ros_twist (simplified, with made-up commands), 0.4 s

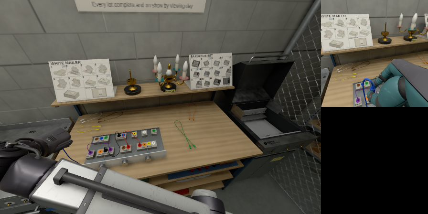R 397 495 435, 36 49 -79, 80 -60 0, 0, tips 16 42 121, 16 64 123, 7 33 70, -8 29 65, -17 31 57. Base. Camera 37 153 825, 77 -18 -61, -23 -97 0

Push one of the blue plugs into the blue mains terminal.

twist: {linear: {x: 0.000, y: 0.000, z: -0.031}, angular: {x: -0.05, y: 0.02, z: -0.02}}
gripper: {position: 0.001}
thumb: {thumb_x: 0.000, thumb_y: 0.000, thumb_z: 0.000}
index: {index_x: 0.000, index_y: 0.000, index_z: 0.000}
middle: {middle_x: 0.000, middle_y: 0.000, middle_z: 0.000}
ring: {ring_x: 0.000, ring_y: 0.000, ring_z: 0.000}
little: {little_x: 0.000, little_y: 0.000, little_z: 0.000}
cmd_vel: {linear: {x: 0.000, y: 0.000}, angular: {z: 0.000}}
